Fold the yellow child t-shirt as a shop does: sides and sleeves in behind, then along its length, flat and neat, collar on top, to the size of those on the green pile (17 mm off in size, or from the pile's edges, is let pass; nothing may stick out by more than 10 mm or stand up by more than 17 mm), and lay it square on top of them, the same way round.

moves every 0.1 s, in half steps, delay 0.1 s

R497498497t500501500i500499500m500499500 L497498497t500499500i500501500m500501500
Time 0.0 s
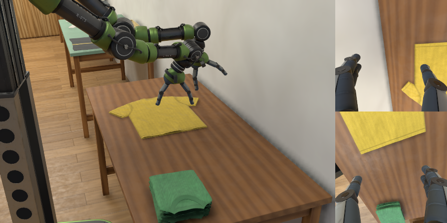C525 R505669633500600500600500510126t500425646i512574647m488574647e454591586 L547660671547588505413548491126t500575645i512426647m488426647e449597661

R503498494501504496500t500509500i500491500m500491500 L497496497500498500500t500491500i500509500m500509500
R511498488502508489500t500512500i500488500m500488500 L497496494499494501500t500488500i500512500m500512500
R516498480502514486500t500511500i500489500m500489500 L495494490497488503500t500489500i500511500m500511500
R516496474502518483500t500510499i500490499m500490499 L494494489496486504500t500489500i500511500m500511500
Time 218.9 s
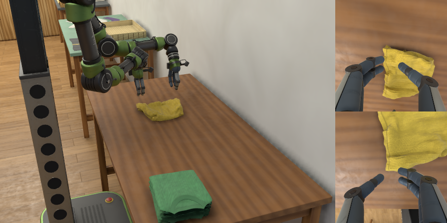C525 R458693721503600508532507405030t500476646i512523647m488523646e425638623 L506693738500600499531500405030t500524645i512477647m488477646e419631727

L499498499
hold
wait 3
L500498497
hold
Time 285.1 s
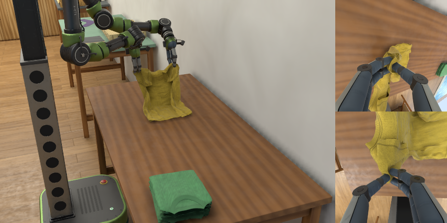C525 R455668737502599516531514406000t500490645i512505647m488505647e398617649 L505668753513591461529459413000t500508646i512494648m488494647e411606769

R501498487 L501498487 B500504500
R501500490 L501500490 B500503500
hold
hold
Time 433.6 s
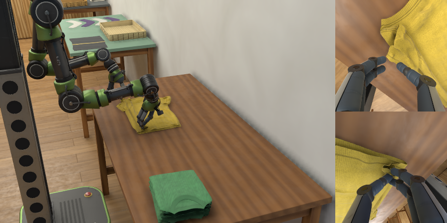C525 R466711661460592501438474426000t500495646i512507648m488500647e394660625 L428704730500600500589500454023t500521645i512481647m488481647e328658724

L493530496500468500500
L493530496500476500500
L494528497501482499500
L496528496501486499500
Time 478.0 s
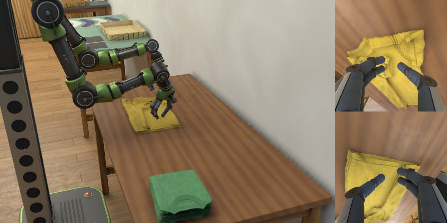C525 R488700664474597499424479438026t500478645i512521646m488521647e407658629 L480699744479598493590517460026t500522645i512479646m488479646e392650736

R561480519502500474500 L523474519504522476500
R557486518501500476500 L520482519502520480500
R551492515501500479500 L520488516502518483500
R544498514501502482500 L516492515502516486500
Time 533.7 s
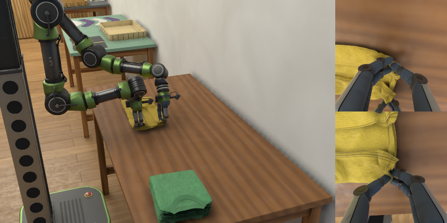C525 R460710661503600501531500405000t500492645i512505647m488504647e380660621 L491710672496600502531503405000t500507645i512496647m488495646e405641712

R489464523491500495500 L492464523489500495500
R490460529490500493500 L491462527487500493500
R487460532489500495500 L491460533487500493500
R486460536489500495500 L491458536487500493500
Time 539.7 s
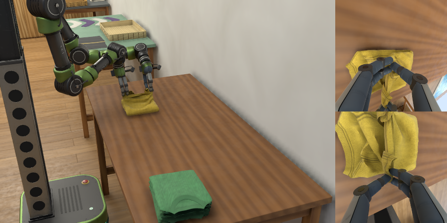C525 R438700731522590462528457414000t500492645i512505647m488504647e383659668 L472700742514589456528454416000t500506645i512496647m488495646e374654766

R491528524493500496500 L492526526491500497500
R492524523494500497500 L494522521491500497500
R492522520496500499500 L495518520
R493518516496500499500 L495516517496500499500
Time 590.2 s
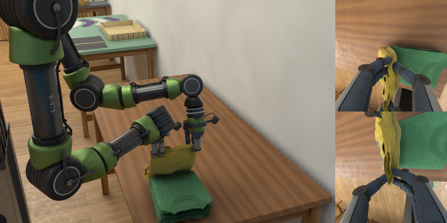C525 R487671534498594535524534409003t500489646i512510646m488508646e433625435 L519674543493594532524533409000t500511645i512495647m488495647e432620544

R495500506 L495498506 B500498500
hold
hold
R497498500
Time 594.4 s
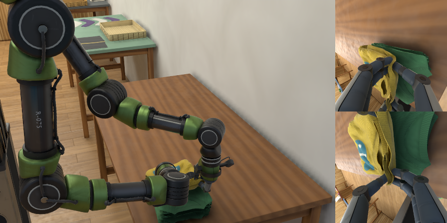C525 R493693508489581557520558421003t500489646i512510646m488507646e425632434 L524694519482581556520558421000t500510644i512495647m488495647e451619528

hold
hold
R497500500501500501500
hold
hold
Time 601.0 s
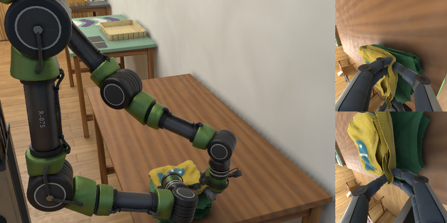C525 R497696504486574565515567427003t500489646i512509646m488507646e429633437 L528696514479574564515567427000t500510644i512495647m488495647e463608520

R500498497t500492499i500510500m500511500 L500496497t500509500i500488499m500488499
R500496494t500485500i500516501m500518501 L500496497t500516501i500480499m500481499
R500496494t500483500i500517501m500518501 L498496496t500518501i500479499m500480500
R500494494i500511500 L498494496t500512501i500486500m500486500
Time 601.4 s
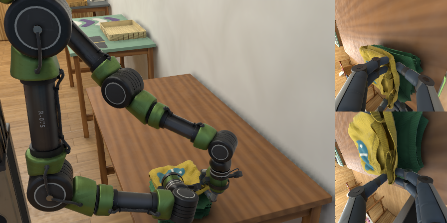C525 R497695503486574565515567427022t500480645i512519646m488519646e429633437 L529695513479574564514567427020t500520645i512483646m488483646e465607519

R500494494t500495500i500504500m500505500 L500494494t500505500m500494500
R500494494t500499500i500501500m500501500 L501494493t500501500
R498496493t500501500 L500494492
R500494492m500499500 L500492492t500499500
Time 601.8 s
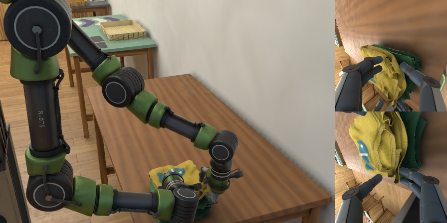C525 R497695502486574565515567427037t500472645i512526647m488527647e429633437 L529695512479574564514567427037t500528645i512474646m488474646e466605518

R500492492 L500492492
R503490491 L500490492499500499500
R501490493497500497500 L500490492496498499500
R501488493494500497500 L500488492493498496500
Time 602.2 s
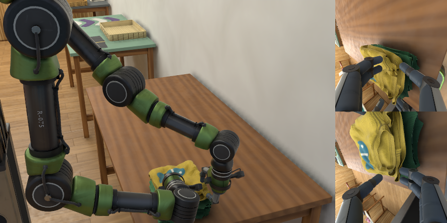C525 R498694501486574565515567427036t500473645i512526647m488526647e429633437 L530694510479574564514567427036t500527645i512474646m488474646e466605518

R500486492490500496500 L500486494490498496500
R500484492487500493500 L500484494486500495500
R498480493483498492500 L500480494483500492500
R498478493480498492500 L498476493480498492500
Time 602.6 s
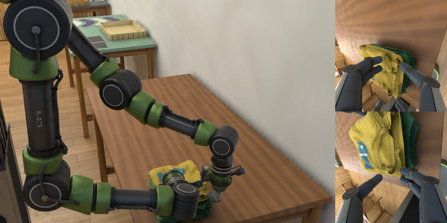C525 R498692499488578561517562424036t500473645i512526647m488526647e427633437 L530692509481578559516562423036t500527645i512474646m488474646e463608519

R498472496474498492500 L497470497476498491500
R499466499469498490500 L497466500471498490500
R497460506464496488500 L495462506466498487500
R493458510461496488500 L492458509463496487500
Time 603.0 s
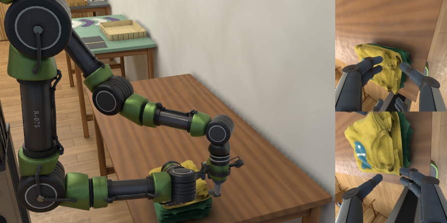C525 R498687498492588546521547414036t500473645i512526647m488526647e424632435 L530687507485588545521547414036t500527645i512474646m488474646e454617526

R492458514461496488500 L489458514460498487500
R492462517461498488500 L489460517460498487500
R492466520463498490500 L488466522463498487500
R489472523466500490500 L489472523467498488500
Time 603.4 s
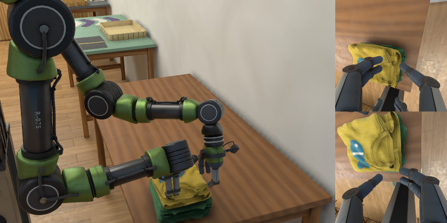C525 R498681500497597526525526407036t500473645i512526647m488526647e425632433 L529681509492597524525525407036t500527645i512474646m488474646e445623533

R489478523470500491500 L489478523471500490500
R488482522474500492500 L491484522474500492500
R491486519477500495500 L491486519479500494500
R492488517481500496500 L491490516481500493500
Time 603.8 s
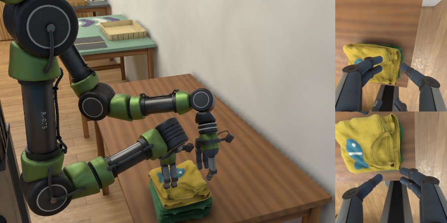C525 R496678503501599512526511404036t500473645i512526647m488526647e428633432 L528678512497599510526511404036t500527645i512474646m488474646e441625537

L492492512
R495494506494500497500
L497498503497500500500
R497498500
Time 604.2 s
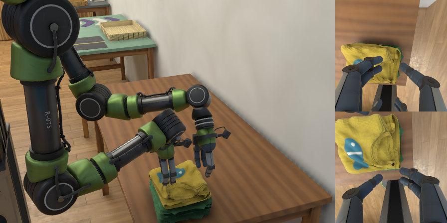C525 R496677504503600505526504404036t500473645i512526647m488526647e430633433 L527677514499600504526504404036t500527645i512474646m488474646e437627539

hold
hold
R500506500497500497500 L496504502496498502500
R501514499493500496500 L494512503492494503500
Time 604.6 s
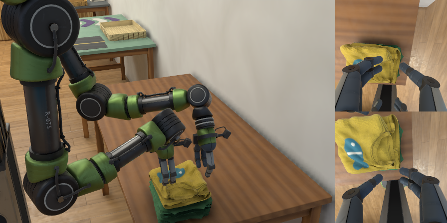C525 R496677504503600505526504404036t500473645i512526647m488526647e430633433 L527677514499600503526504403036t500527645i512474646m488474646e438627539

R501522499488498492500 L493520504485490505500
R504526498486498489500 L492526503480488506500
R504530498484498488500 L492528506479486508500
R507532498483500486500 L492530506479486508500
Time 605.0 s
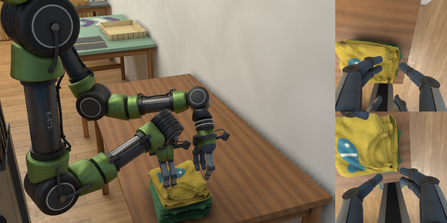C525 R497681504507600499527497404036t500473645i512526647m488526647e431633433 L527680514496600495531496405036t500527645i512474646m488474646e437627541

R506532497481500488500 L492530506478484506500
R506532497483500486500 L490530505478486506500
R506528497484500488500 L490526505480486506500
R503526497487500490500 L492524503483490506500
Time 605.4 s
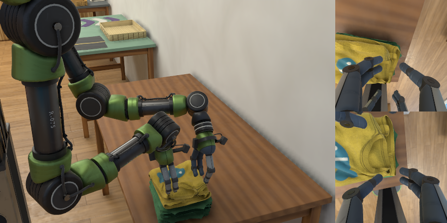C525 R498686503514598488526485405036t500473645i512526647m488526647e432633433 L525685515493598482539486409036t500527645i512474646m488474646e436627543

R503528494 L496528499
R503534491 L498536493
R504538487 L502538489497498500500
R504536484 L504536484
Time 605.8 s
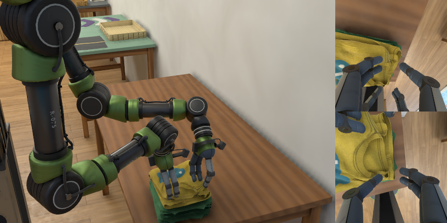C525 R499691502517597484525480405036t500473645i512526647m488526647e433633433 L525690514491597476543482411036t500527645i512474646m488474646e437627544

R502530480 L504528481
R502524480 L504522481
R502520480 L505516480
R502516480 L505512480
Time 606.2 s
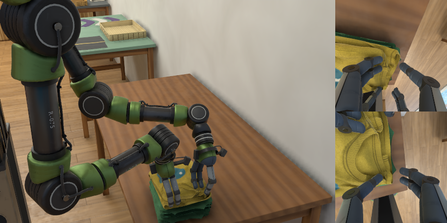C525 R500696499517597484525480405036t500473645i512526647m488526647e432633433 L526695512491597475543481412036t500527645i512474646m488474646e438627543

R504512479 L505508480
R504508479 L505504480
R504506479 L505504480i500501500
R502504480 L504504481
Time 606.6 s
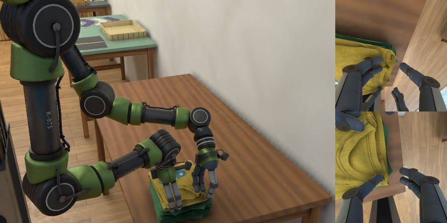C525 R501698496517597484526480405036t500473645i512526647m488526647e430633432 L527697508491597476543481412036t500527645i512474646m488474646e440626542

R501506484 L504504484
R501506490 L502504489
R500506494
R500500497 L499500499
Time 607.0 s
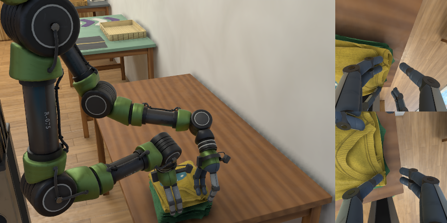C525 R501699494517597484526480405036t500473645i512526647m488526647e429633431 L528698506491597476543481412036t500527645i512474646m488474646e441625541

R499490499 L497490500
R497476500 L497478500
R496458502 L497462503
R495448506 L496454507
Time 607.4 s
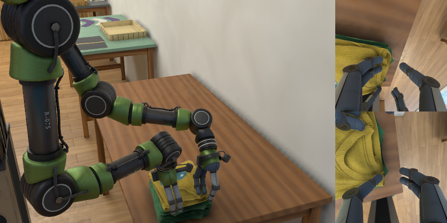C525 R501696494517597484525480405036t500473645i512526647m488526647e429633431 L528695506491597475543481412036t500527645i512474646m488474646e441626541

R495452514501500501500 L496456513504502498500
R492464523503500503500 L493466519507504498500
R488472533507500504500 L492472526510508498500
R486474539510500507500 L491476533511510497500
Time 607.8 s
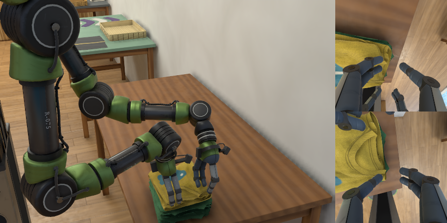C525 R500690496517598485526481405036t500473645i512526647m488526647e430633431 L527690508492597478542483411036t500527645i512474646m488474646e439626541

R483472544512500508500 L490472537514512497500
R482468549513500510500 L489472541515512495500
R482466551513500510500 L489468541517512494500
R482466551513500510500 L489468544517512494500
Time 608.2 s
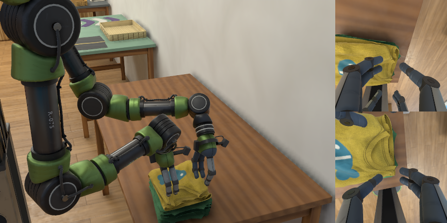C525 R498686503512599491526488404036t500473645i512526647m488526647e432633433 L526685514493599486536489407036t500527645i512474646m488474646e438627542

R483470550513500510500 L490468543517512494500
R483472547512500508500 L490472540515512495500
R486476541510500507500 L490476534514512497500
R485478533509500505500 L491480527511510497500
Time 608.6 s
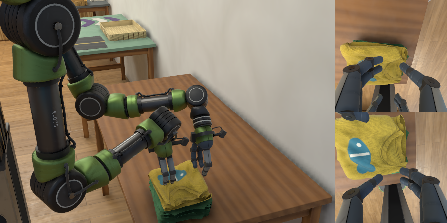C525 R495681512507600498527496404036t500473645i512526647m488526647e434633435 L525681521496600495529496404036t500527645i512474646m488474646e436628543

R491486522507500504500 L493486519
hold
R496496504
hold
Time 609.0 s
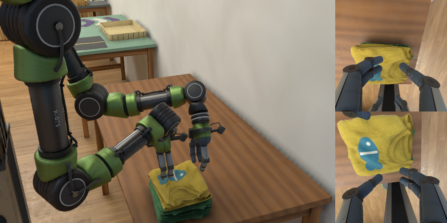C525 R494679515505600502527500404036t500473645i512526647m488526647e436633436 L524679525497600499526500403036t500527645i512474646m488474646e435628543

hold
hold
hold
L499498499
L500498497
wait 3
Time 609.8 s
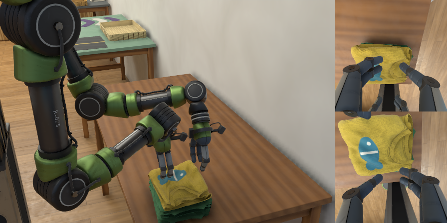C525 R494679515505600502527501404036t500473645i512526647m488526647e436633436 L524679524497600499526500403036t500527645i512474646m488474646e435628543

R495500511499502501500 L493502510
R491502524 L489502523
R484506540 L486504539
R480508547 L484506549
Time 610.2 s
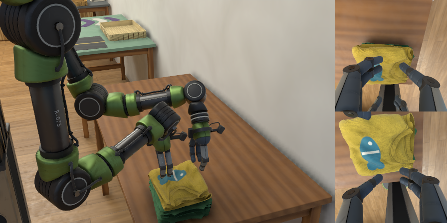C525 R493679517504600501526500403036t500473645i512526647m488526647e436633437 L523679526497600499526500403036t500527645i512474646m488474646e435628543

R476510554499500501500 L482508554
R476512557 L480512556
R478516556 L480514556
R478520553 L483518553
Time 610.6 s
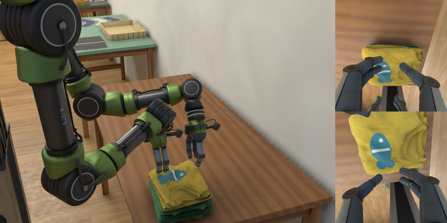C525 R490681526504600500526499403036t500473645i512526647m488526647e439633440 L521681535497600499526500403036t500527645i512474646m488474646e432629545

R480524547501500501500 L486522547
R483528542 L486524541
R485530533 L487526534
R488530527 L488526527
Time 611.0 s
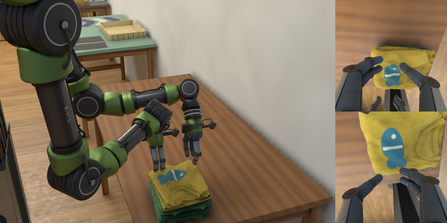C525 R487686535503600500526500403036t500473645i512526647m488526647e442633445 L519685544497600499526500403036t500527645i512474646m488474646e430629548

R489526523 L491524522
R491524519 L493522516
R493530510 L496528510
R497538503 L497536503
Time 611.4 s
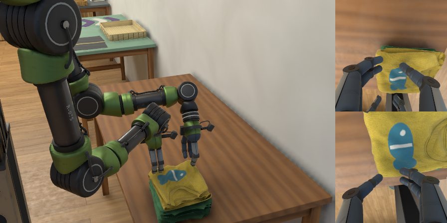C525 R485690538503600501526500403036t500473645i512526647m488526647e443633447 L517688547497600499526500403036t500527645i512474646m488474646e430629548

R500540497 L498540496
R501538493 L498542490
R502534489 L500538486
R504530487 L500534486
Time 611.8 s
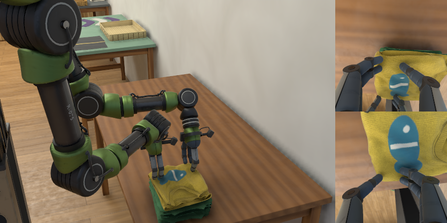C525 R486696538503600501526500403036t500473645i512526647m488526647e443633447 L517695546496600499526500403036t500527645i512474646m488474646e430629548

R502524489 L500528489
R501518493 L498522493
R498512496 L498514496
hold
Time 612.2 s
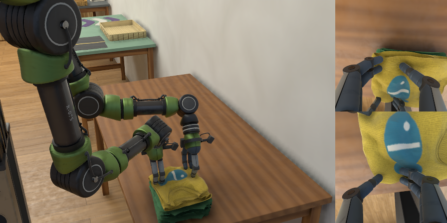C525 R486700536503600501526500403036t500473645i512526646m488526647e443633447 L518700545497600499526500403036t500527645i512474646m488474646e431629548

Lt500501501m500501501
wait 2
Lt500501500
hold
Rm500501500
hold
Lt500501500
hold
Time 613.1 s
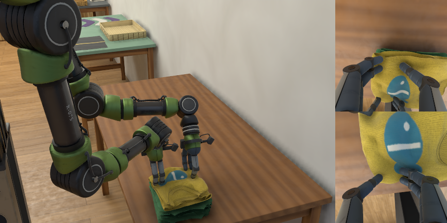C525 R486701536503600501526500403036t500473645i512526646m488526647e443633447 L518700545497600499526500403036t500527645i512474646m488475647e431629548

R499504499 L499502499
R500506497 L500506497m500499499
R500506497i500501501
hold
R499502499 Lm500499500
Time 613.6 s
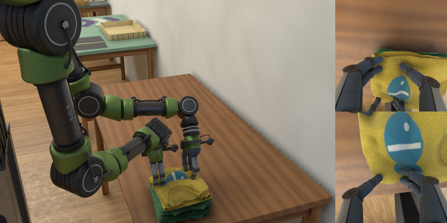C525 R486701536503600501526500403036t500473645i512526647m488526647e443633447 L518701544497600499526500403036t500527645i512474646m488474646e431629548

Ri500501500 L499500499
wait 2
Lm500499501
hold
R499504499 L499504499m500500501
R499508499 L499508499
Ri500502500
hold
